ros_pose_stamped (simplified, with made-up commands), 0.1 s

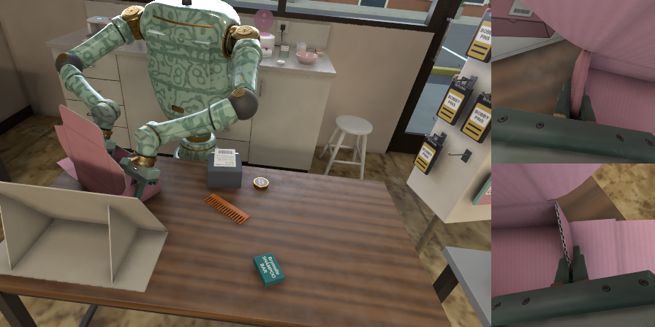R 516 -110 18, 50 -2 -87, -4 -100 0, 2. L 572 127 29, 42 -8 -90, -20 -98 -1, 9. Base. Camera 1089 694 686, -76 -30 -57, -42 90 8
right_pose: {position: {x: 0.5159, y: -0.1102, z: 0.0183}, orientation: {x: 0.965, y: -0.020, z: 0.260, w: 0.007}}
right_gripper: {position: 0.0023}
left_pose: {position: {x: 0.5723, y: 0.1270, z: 0.0286}, orientation: {x: 0.970, y: -0.098, z: 0.221, w: 0.018}}
left_gripper: {position: 0.0093}
base: {forward: 0.0000, left: 0.0000, turn_left: 0.000}

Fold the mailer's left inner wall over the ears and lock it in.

right_pose: {position: {x: 0.5154, y: -0.1100, z: 0.0135}, orientation: {x: 0.967, y: -0.020, z: 0.253, w: 0.005}}
right_gripper: {position: 0.0000}
left_pose: {position: {x: 0.5733, y: 0.1266, z: 0.0205}, orientation: {x: 0.968, y: -0.098, z: 0.230, w: 0.016}}
left_gripper: {position: 0.0194}
